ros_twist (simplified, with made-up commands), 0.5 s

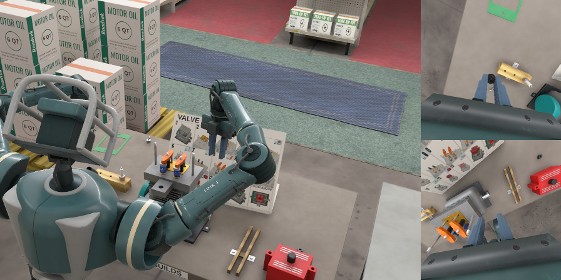R 457 -231 316, -12 0 -99, -25 -97 3, 28. L 519 320 186, 1 1 -100, 19 -98 -1, 15. Base. Camera -722 -667 1165, 79 31 -54, 39 -92 5

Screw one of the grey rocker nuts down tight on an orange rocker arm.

right_twist: {linear: {x: 0.015, y: -0.201, z: -0.117}, angular: {x: -0.02, y: -0.10, z: -0.30}}
right_gripper: {position: 0.028}
left_twist: {linear: {x: -0.041, y: -0.186, z: 0.138}, angular: {x: -0.01, y: 0.00, z: 0.70}}
left_gripper: {position: 0.000}
cmd_vel: {linear: {x: 0.000, y: 0.000}, angular: {z: 0.000}}
